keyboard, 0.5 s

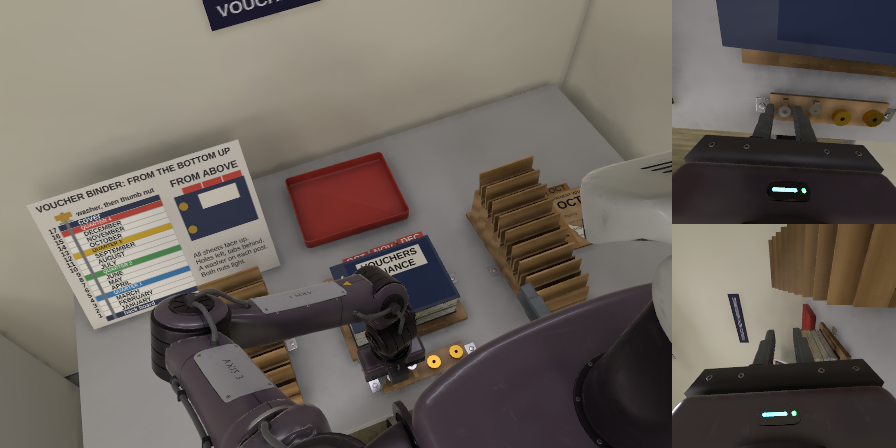R 266 897 451, -33 0 94, 6 100 2, 25. L 16 1005 351, 0 100 0, 94 0 33, 28. Base. Camera 1034, -7 82 57, 100 9 0

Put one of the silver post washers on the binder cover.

L> f1 x28
